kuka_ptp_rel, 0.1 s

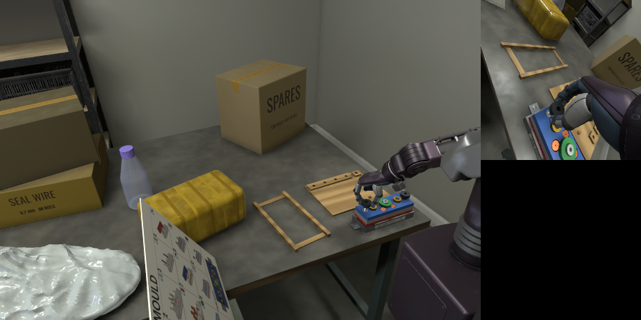R joints 122 46 -124 124 75 -40 48, 455 -72 91, 0 2 -100, 78 63 1, 20, tips 12 21 104, 19 54 106, 6 54 105, -9 36 47, -18 35 43. Torso joints 479. Base. Camera -256 405 741, 84 -14 -52, -20 -98 -7

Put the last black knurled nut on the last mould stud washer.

PTP_REL {A1 -0.25, A2 -0.05, A3 -0.05, A4 -0.16, A5 0.18, A6 0.17, A7 -0.14}
GRIP(4.9)
